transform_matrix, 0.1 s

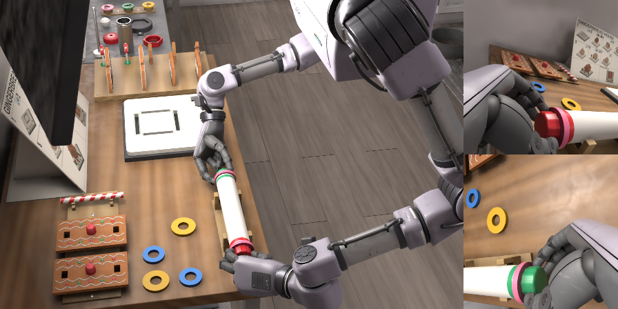R 210 -177 915, -34 88 -33, 63 -4 -77, 33, tips 15 23 124, 23 71 126, 5 70 125, -12 42 56, -28 40 52. L 225 102 917, 1 -86 -51, -99 7 -13, 32, tips 16 -23 124, 23 -71 125, 5 -70 126, -12 -42 56, -28 -40 51. Base. Camera 459 1032 1926, -17 -77 -61, -98 22 0
right matrix: 0.694 0.634 -0.341 0.210 0.471 -0.042 0.881 -0.177 0.544 -0.772 -0.327 0.915; gripper: 0.033; thumb: 0.015 0.023 0.124; index: 0.023 0.071 0.126; middle: 0.005 0.070 0.125; ring: -0.012 0.042 0.056; little: -0.028 0.040 0.052
left matrix: -0.149 -0.989 0.006 0.225 -0.506 0.072 -0.860 0.102 0.849 -0.131 -0.511 0.917; gripper: 0.032; thumb: 0.016 -0.023 0.124; index: 0.023 -0.071 0.125; middle: 0.005 -0.070 0.126; ring: -0.012 -0.042 0.056; little: -0.028 -0.040 0.051
base: 0.000 0.000 0.000

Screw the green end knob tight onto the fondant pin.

right matrix: 0.611 0.737 -0.291 0.209 0.474 -0.045 0.879 -0.176 0.635 -0.675 -0.377 0.916; gripper: 0.034; thumb: 0.014 0.022 0.124; index: 0.023 0.072 0.126; middle: 0.005 0.071 0.125; little: -0.027 0.040 0.051
left matrix: -0.057 -0.997 -0.049 0.225 -0.504 0.071 -0.861 0.101 0.862 -0.024 -0.506 0.916; gripper: 0.034; index: 0.023 -0.072 0.125; middle: 0.005 -0.071 0.125
